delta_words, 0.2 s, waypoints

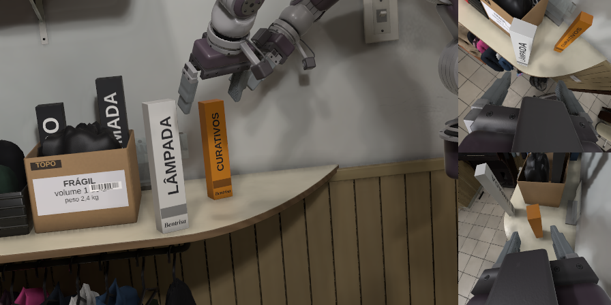R 13 205 1642, -70 64 -32, -42 0 91, 64. L -51 191 1330, -30 80 53, 84 -5 54, 94. Camera 449, -2 21 98, 100 9 0

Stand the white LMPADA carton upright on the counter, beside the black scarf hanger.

R right 0 ccw 1 L left 55 up 13 away 14 tipaway 9 cw 5 tipleft 8
